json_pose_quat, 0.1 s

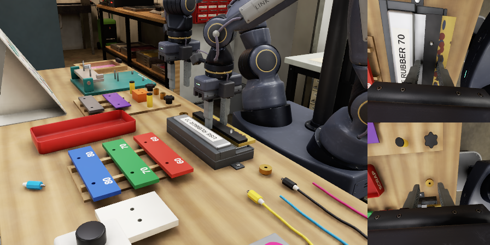R 342 -217 962, 0 0 -100, -100 -3 0, 38. L 340 -25 912, 0 0 -100, -100 -3 0, 35. Base. Camera 786 613 1243, -44 -80 -40, -88 48 1
{"right": {"position": [0.342, -0.217, 0.962], "rotation": [0.001, 0.717, -0.697, -0.001], "gripper": 0.038}, "left": {"position": [0.340, -0.025, 0.912], "rotation": [0.001, 0.718, -0.697, -0.002], "gripper": 0.035}, "base": [0.000, 0.000, 0.000]}

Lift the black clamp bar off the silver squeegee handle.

{"right": {"position": [0.343, -0.217, 0.961], "gripper": 0.059}, "left": {"position": [0.340, -0.024, 0.913], "rotation": [0.002, 0.714, -0.700, -0.002], "gripper": 0.000}}
